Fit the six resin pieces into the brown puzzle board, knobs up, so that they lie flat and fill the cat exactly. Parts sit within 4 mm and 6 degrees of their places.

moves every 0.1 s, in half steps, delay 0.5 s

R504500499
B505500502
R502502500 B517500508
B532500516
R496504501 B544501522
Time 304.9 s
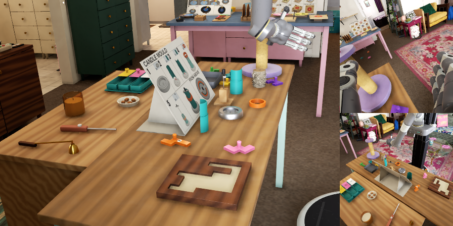C523 R627596680562525574565536433152t500408676i530590678m500590678r470590678e589490581

B551501526
R502500498 B553501526
B548501524
B537501520
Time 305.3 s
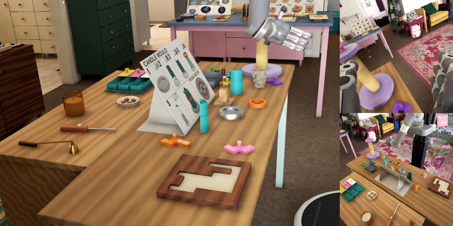C523 R622595681561525575567536435152t500408676i530590678m500590678r470590678e586490581

B523500511
R510500499
hold
hold
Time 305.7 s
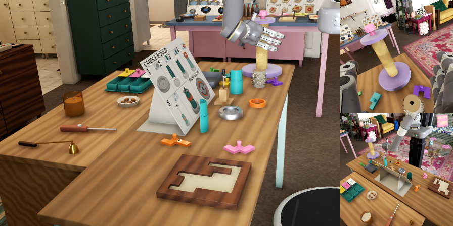C523 R592596686555525580571536440152t500408676i530590678m500590678r470590678e567490583

hold
hold
hold
hold
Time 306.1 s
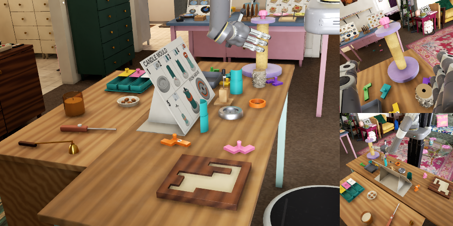C523 R582596686553525581573536442152t500408676i530590678m500590678r470590678e556490583

hold
hold
Ri500504499r500504499
Ri500514494r500514494
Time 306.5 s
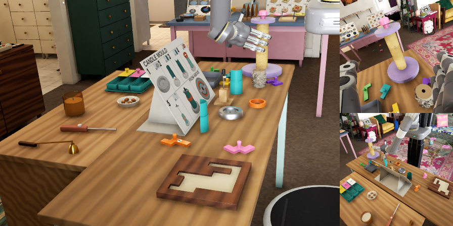C523 R582596686553525581573536442152t500408676i530590678m500590678r470590678e557490583

Ri500522488r500522488
Ri500520488r500520488
Ri500516489r500516489
Ri500514489r500514489
hold
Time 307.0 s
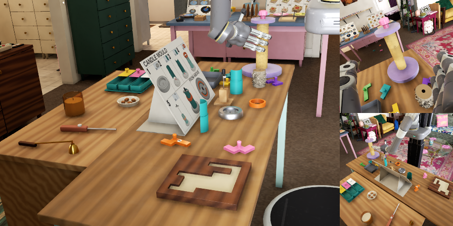C523 R582596686553525581573536442152t500408676i530591678m500590678r470591678e557490583

hold
R501500494494502505500t500502500m500499500
R501500486489506509500t500510500m500490500
R497498476483510514500t500512500i500501499m500488500r500501499
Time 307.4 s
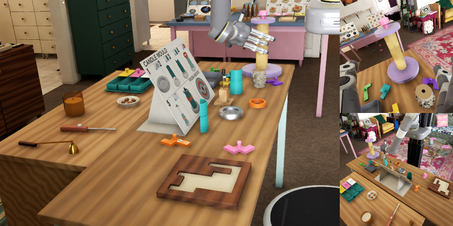C523 R582596686553525581573536442152t500407676i530615665m500590678r470615665e557490583

R495498470478512516500t500511499m500489499
R494498466476514521500t500509499m500490499
R494500464476518523500t500507500m500489500
R494500462478520522500t500506500m500488500
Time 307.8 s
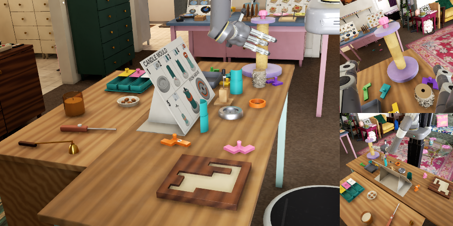C523 R582596686553527581572536441152t500408676i530624658m500590678r470624658e557489584

R492500461480520524500t500507500m500488500
R494502458480522524500t500507500m500488500
R494502458482526524500t500508500m500488500
R494504458484526524500t500508499m500488500
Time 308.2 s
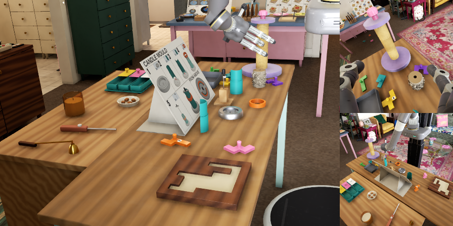C523 R581596679555545570562534430130t500422676i530624657m500575678r470624657e564475590

R491504457486526522500t500509500m500488500
R493504454488530521500t500509500m500488500
R493506454490532521500t500510500m500488500
R493508452492530519500t500510500m500488500
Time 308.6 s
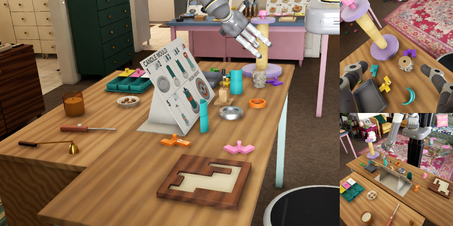C523 R579596670554565554544532416108t500429676i530625657m500560678r470625657e573462598

R493508452494530519500t500510500m500488500
R493508450496534519500t500510500m500495500
R495508450496534517500t500511500m500495500
R493508450496534515500t500512500m500496500
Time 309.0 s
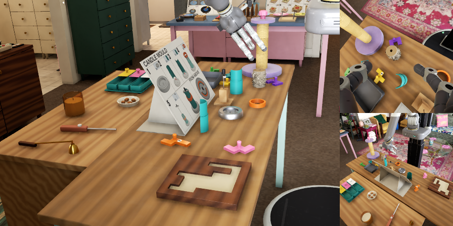C523 R576597660551578536520529407084t500438676i530625657m500546678r470625657e581456603

R491508453497534514500t500512500
R493510450497534512500t500512500
R493510450497536510500t500503499m500495499
R493510450499536510500t500510497i500495504m500482495r500495504
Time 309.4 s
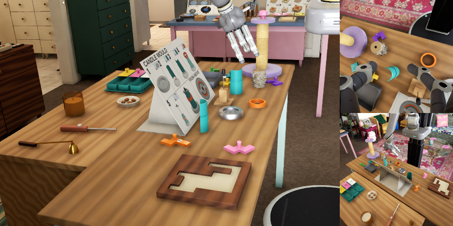C523 R574598649546586521493527404060t500449676i530625657m500532678r470625657e585452605

R493510450499536508500t500503499i500500501m500498499r500500501
R493512450499536508500t500511498i500497503m500490497r500497503
R493512450499536506500t500501501i500503498m500510503r500503498e484512498
R493510452499536506500e483512496
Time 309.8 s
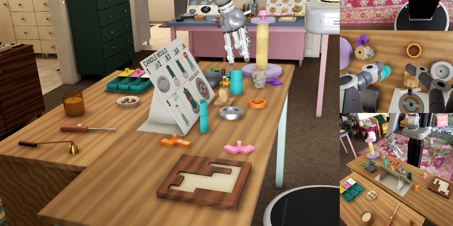C523 R571600638540591508466523409043t500463676i530625657m500529678r470625657e588450606

R491512453497536506500
R493512450496536504500
R493512452496534504500
R493512450496536504500
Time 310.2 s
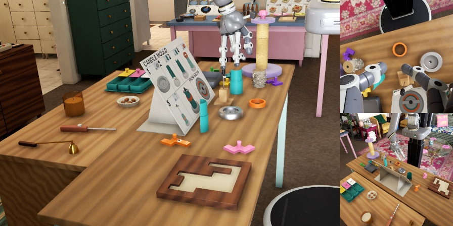C523 R569602626535594497440520422027t500469675i530623658m500520676r470623658e589449605

R493512450496536504500
R493512452496536504500
R493512452496536504500
R493510450496536504500
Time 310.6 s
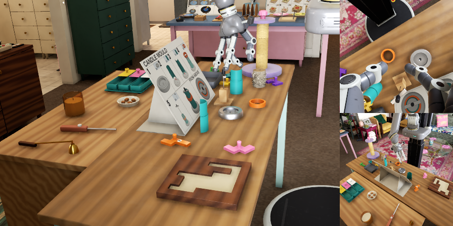C523 R567605616530595487420517442035t500470675i530625657m500528678r470625657e588450604

R495512450496536504500
R495512450497536506500
R493512452499536506500
R493510452499536506500
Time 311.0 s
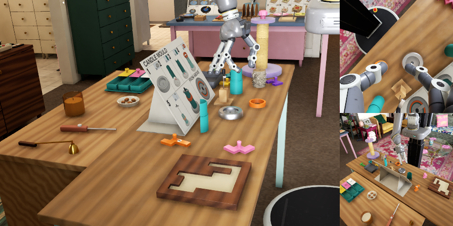C523 R564607605522595478407514466035t500470675i530625657m500528678r470625657e588450603

R495512448497536506500
R493512450495536507500e488514517
R493512452495534507500e486516524
R498510460497526506500e487516532
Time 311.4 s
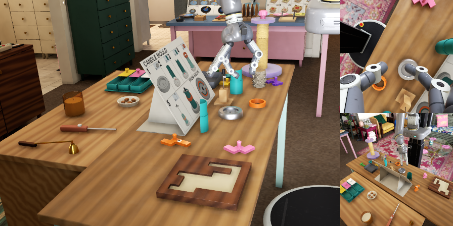C523 R562610593512595472401511493035t500470675i530625657m500528678r470625657e588450604

R501510470498520504500e486518536
R503512476498516502500e484524542
R503514476496516502500e486530554
R514518476498514500500e486542578
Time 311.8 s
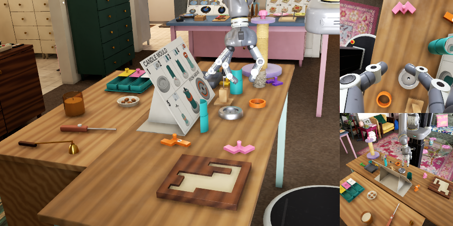C523 R560612584502595469402508518035t500470675i530625657m500528678r470625657e588450605

R518516482500510500500e490554600
R504506483498510504500e501560606
R498504484497510506500e500552576
R500504484498510504500e494538541
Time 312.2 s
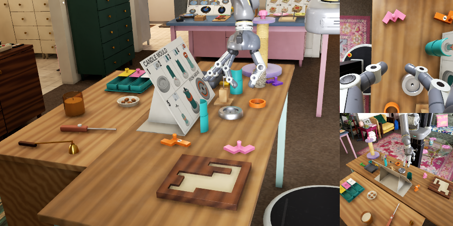C523 R558614576493595468407505537035t500470675i530625657m500528678r470625657e587453614

R500504484498510504500e493532527
R501506486498510504500e492528519
R503506486500510502500e490528515
R501508474500518502500e480548524
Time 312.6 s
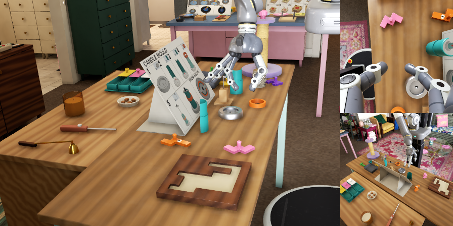C523 R558615572489594469411505546035t500470675i530625657m500528678r470625657e588463637

R498512458499528506500e467574528
R495514450499534508500e456584517
R492514447499536508500
R494512444501536508500
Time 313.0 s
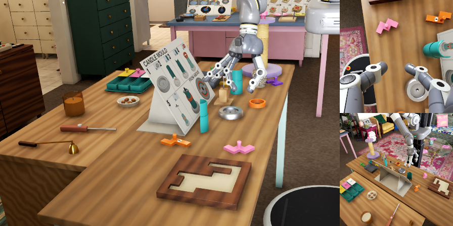C523 R557615569484594469415503553035t500470675i530625657m500528678r470625657e588471647

R496512446501536508500
R494514446501536508500e438556442
R494514446503536508500e436550428
R494514446503536508500
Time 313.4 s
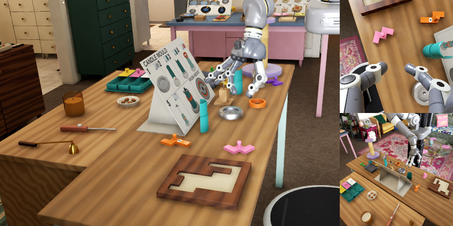C523 R555617562475593472427501568035t500470675i530625657m500528678r470625657e582486652

R494514444503536508500
R492518447505536508500
R492524447505536506500
R495540450504534504500e472540406
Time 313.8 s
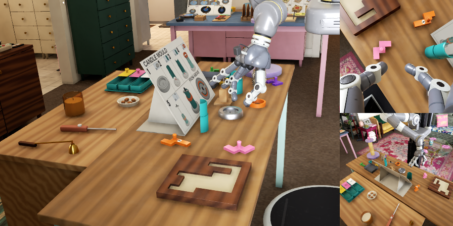C523 R553619550463591481449497586035t500470675i530625657m500528678r470625657e568499642

R496558460504528504500e478554426
R497558474502518504500e487554453
R501546490e495542486
R504528500
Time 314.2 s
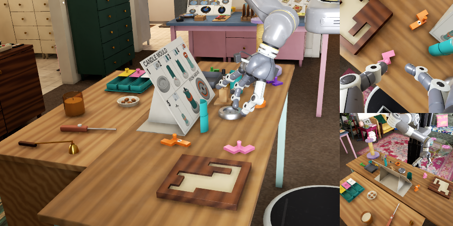C523 R551622539455589494474494596035t500470675i530625657m500528678r470625657e555506619

hold
hold
hold
hold
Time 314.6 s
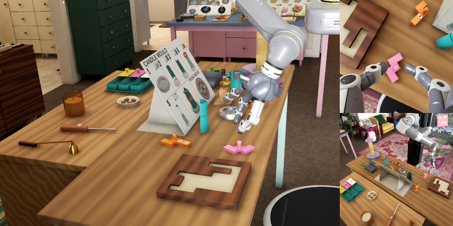C523 R549633530453588506495491599035t500470675i530625657m500528678r470625657e550516599

R504502500
hold
R506502497
R504502498
hold
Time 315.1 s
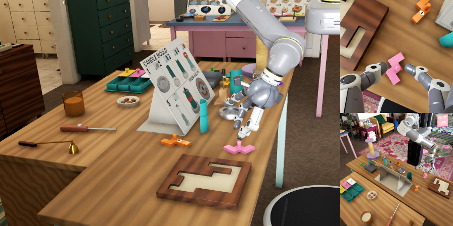C523 R549636530453588506496491599035t500470675i530625657m500528678r470625657e550518598

hold
R505516506500502500500t500504501m500496500
R505532512t500502500i500499501m500495499r500499501
R505540514t500502500i500499500m500497500r500499500e501536524
R505542514500502500500t500505500m500495500e501538524
R505536508
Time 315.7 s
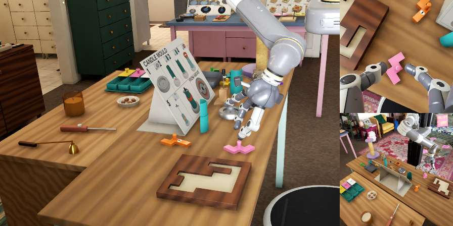C523 R549636530453588506496491599035t500470675i530625657m500528678r470625657e550519597

R504526502t500505500m500495500
Rt500505500m500495500
R502504500t500505500m500495500
Rt500505500m500495500
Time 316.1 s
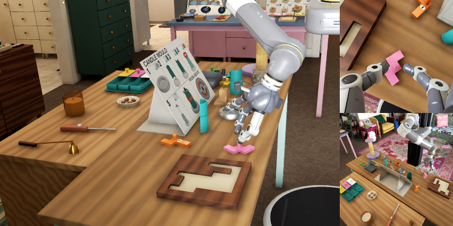C523 R550642532453588507496491599029t500472676i530624658m500524678r470624657e549523598

Rt500505500i500506495m500495500
Rt500505500m500495500
Rt500502499m500496498
Rt500506497i500499500m500489495r500503497
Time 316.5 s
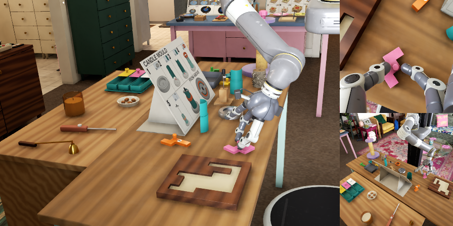C523 R550648533453588507497491600019t500477676i530619662m500519678r470619662e549528598

Rt500511495i500494505m500482491r500499501
R502498498t500513494i500493506m500480491r500496504
R502480498t500513495i500492506r500494504
R504462500500498500500i500492506r500494505
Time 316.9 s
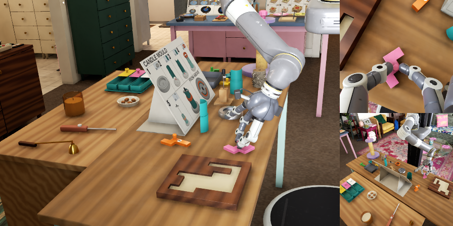C523 R550648533453588507497491600010t500482676i530622659m500515679r470619662e549528598

R508450497502486500500i500492506r500492505e504460536
R512450495502476500500i500492505r500492505
R512470495500470500500i500492505r500493504
R514490495500464500500r500493504
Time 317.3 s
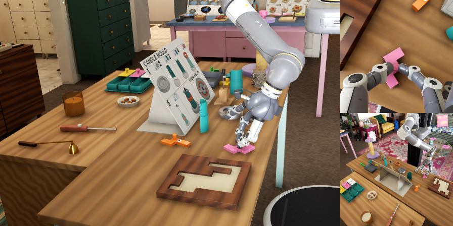C523 R550647533453588507497491600008t500482675i530619662m500513677r470616664e549527598

R514500495500464500500i500494504r500494503
R514502495500464500500e509498549
R514502495498464500500i500496502r500496502e512500553
R514502495498464500500i500500499r500496502e511490549
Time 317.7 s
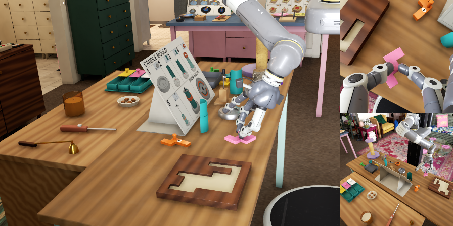C523 R551637533453588503487490599007t500483675i530610669m500513677r470607670e550519601

R511500493500464500500e511484545
R509502491500464500500i500498501e512482537
R505502487498464500500i500495502e512474535
R500500484498464498500e513472527
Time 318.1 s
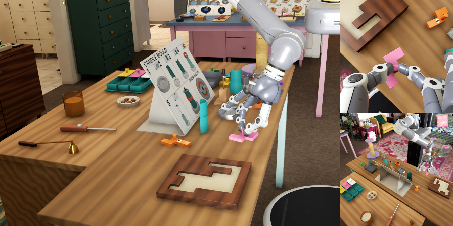C523 R553636531454588490461490591007t500483675i530602674m500513677r470600674e551517608

R496500482500464498500e510466523
R492502479500464500500i500498501r500499500
R485502475500464500500
R483500472500464498500
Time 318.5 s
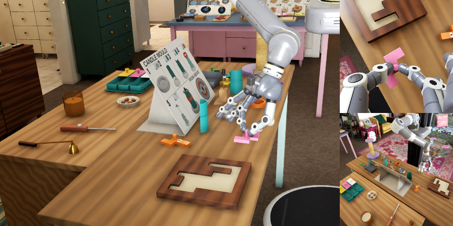C523 R555636529458588477437490577007t500483675i530601673m500513677r470596676e553515614

R479500468500464500500
R474502467500464500500
R470502463500464498500
R466500459500464498500
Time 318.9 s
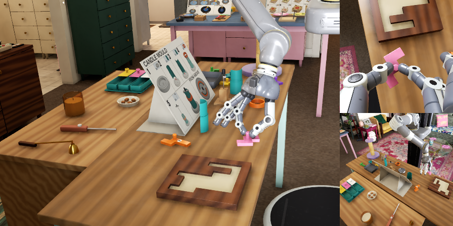C523 R554636525466588466418490556007t500483675i530596676m500513677r470595676e554509616

R461500456500464500500
R457500452500464500500
R453500451500464500500
R450500447500464500500
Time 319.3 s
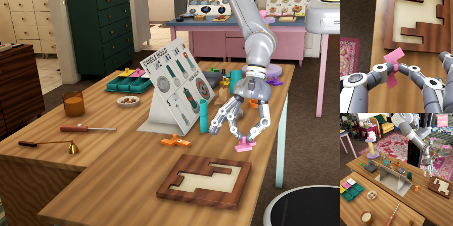C523 R549636518477588458405490531007t500483675i530595676m500513677r470595676e554501610

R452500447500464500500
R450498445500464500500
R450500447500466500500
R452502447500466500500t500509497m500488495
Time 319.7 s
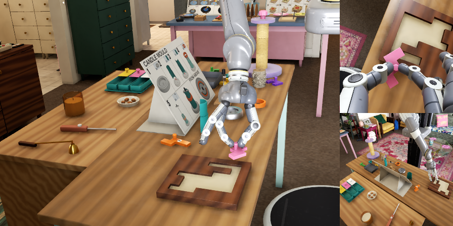C523 R541636508490588454400491503007t500483675i530594676m500513677r470595676e555492593

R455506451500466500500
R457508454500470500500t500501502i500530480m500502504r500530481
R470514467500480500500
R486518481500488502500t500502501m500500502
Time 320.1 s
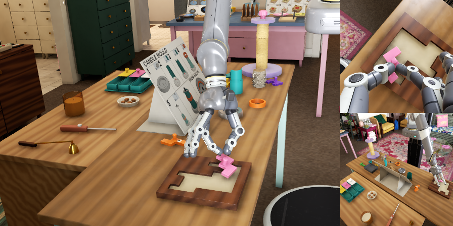C523 R530636498502588452403491478000t500485675i530594676m500509676r470595676e559490571

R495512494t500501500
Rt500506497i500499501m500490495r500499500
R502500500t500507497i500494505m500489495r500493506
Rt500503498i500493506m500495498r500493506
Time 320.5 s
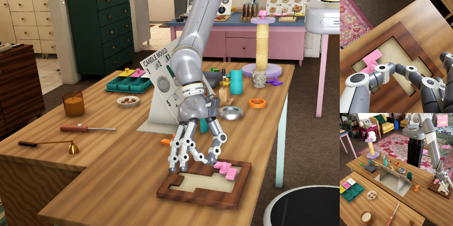C523 R518637485517588455414491450000t500487675i530601673m500506676r470602673e559501558

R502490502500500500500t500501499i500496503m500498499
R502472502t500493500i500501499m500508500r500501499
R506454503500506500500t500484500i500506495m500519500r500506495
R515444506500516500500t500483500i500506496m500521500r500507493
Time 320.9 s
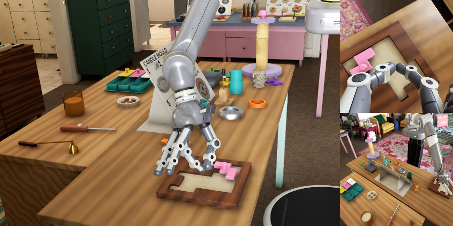C523 R516639483519588457417491446000t500487676i530623657m500507678r470623658e559506555

R519450508500524500500i500504497r500505495
R521474510500530500500i500502499m500507500
R521496510500534500500
R521502510500536500500i500503497
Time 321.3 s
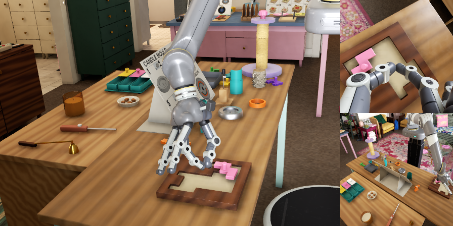C523 R516637483519588456416491446000t500487676i530617662m500507678r470617664e559503556

R523500512500534500500i500503497
R523500512500534500500
R521502512500534500500
R521502512500534500500
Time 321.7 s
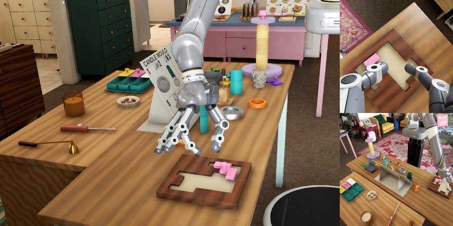C523 R518626484512588454410490458033t500471676i530624658m500528678r470623657e562490559

R523500510500534500500
R523500512500534502500
R523502512500534502500
R521504512500534500500
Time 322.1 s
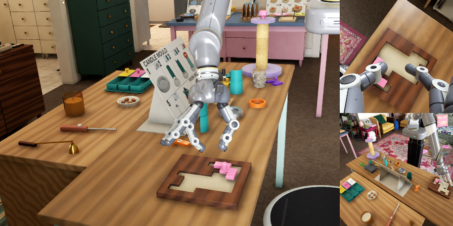C523 R523626487498588453401491488036t500469676i530622659m500529678r470624657e564484563

R521506510500534500500
R521510508500532500500e481526528
R519518506500524500500e479532526
R511528505500514500500e481536514
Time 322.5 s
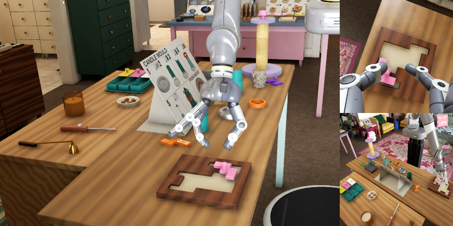C523 R527626490485588455402490515036t500469676i530622659m500529678r470624657e564481568

R508526501500506500500e486528505
Re492514505
hold
hold
